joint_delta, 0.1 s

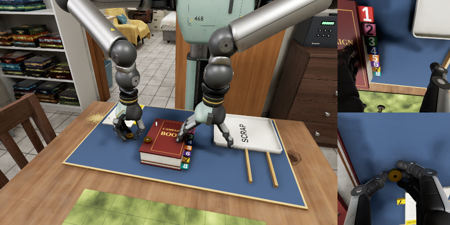R joints 95 45 -123 110 -65 -8 -114, 458 -272 30, 0 -8 -100, -6 -100 8, 22, tips 0 -18 145, 23 15 146, 0 22 147, -23 13 146. L joints 98 10 -118 94 -60 7 81, 496 2 72, 0 -6 -100, 6 100 -6, 126, tips 0 84 140, 23 -83 141, 0 -83 141, -23 -83 141. Torso joints 715. Base. Camera 1013 -24 506, -83 -15 -54, -17 99 -1

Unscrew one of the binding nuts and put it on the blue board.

R500499500498500500499501t500499500i500501500m500501500r500500500 L495469486477476502510500t500500500i500509505m500508504r500509505 T499 B500500500
